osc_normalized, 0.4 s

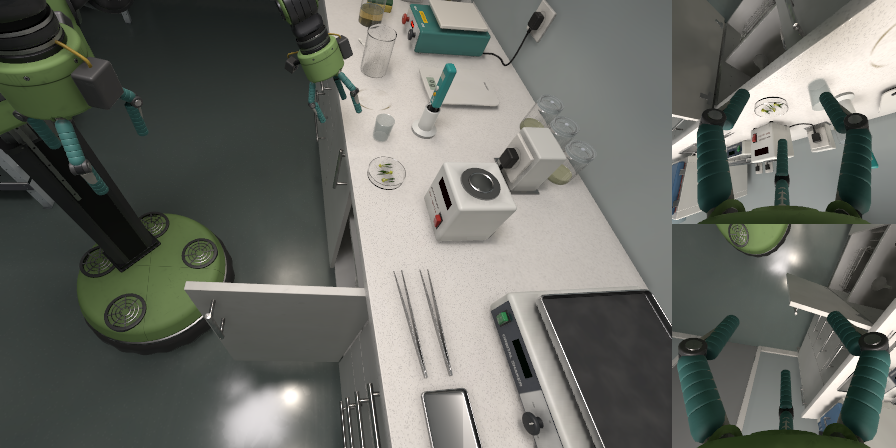R 413 3 1169, 0 0 -100, 0 100 0, 102. L 455 468 1012, 45 19 -87, -53 84 -9, 86. Camera 798 -64 1514, -26 48 -84, 76 63 12

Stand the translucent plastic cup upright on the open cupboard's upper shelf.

[0.000, 0.000, 0.000, 0.000, 0.000, 0.000, -1.00, 0.186, 0.341, 0.006, -0.074, -0.336, 0.255, -0.69]
